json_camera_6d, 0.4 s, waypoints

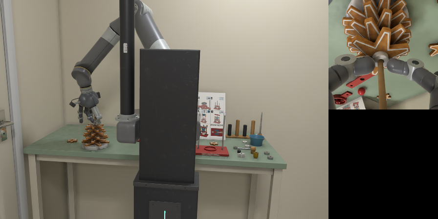R -372 68 1469, 11 91 40, -66 -24 71, 15, tips 0 -23 159, 30 94 176, 0 15 160, -30 95 176. Base. Camera 491, 2 -98 -19
{"arm": {"position": [-0.372, 0.068, 1.469], "rotation": [-0.741, 0.343, -0.577, -0.663, -0.238, 0.710], "gripper": 0.015, "thumb": [0.000, -0.023, 0.159], "index": [0.030, 0.094, 0.176], "middle": [0.000, 0.015, 0.160], "ring": [-0.030, 0.095, 0.176]}, "base": [0.000, 0.000, 0.000]}

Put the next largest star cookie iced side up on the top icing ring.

{"arm": {"position": [-0.427, 0.049, 1.480], "rotation": [-0.745, 0.344, -0.571, -0.658, -0.240, 0.714], "gripper": 0.032, "thumb": [0.000, -0.030, 0.159], "index": [0.030, 0.113, 0.166], "middle": [0.000, 0.026, 0.160], "ring": [-0.030, 0.114, 0.166]}, "base": [0.000, 0.000, 0.000]}
